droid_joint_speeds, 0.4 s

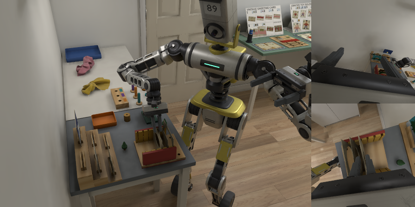R joints 46 53 -57 131 -120 78 18, 379 -124 140, 28 34 -90, 76 -65 0, 16. L joints 38 53 25 121 -86 86 1, 407 298 500, 76 -61 -23, -62 -78 1, 110. Torso joints 424. Base. Camera 1175 406 919, -69 -47 -55, -56 83 0

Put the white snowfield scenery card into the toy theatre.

[0.20, 0.08, 0.21, -0.57, 0.46, -0.09, -0.64, 0.82, 0.00, 0.00, 0.00, 0.00, 0.00, 0.00, 0.00, 0.00, 0.000, 0.000, 0.000, 0.000]
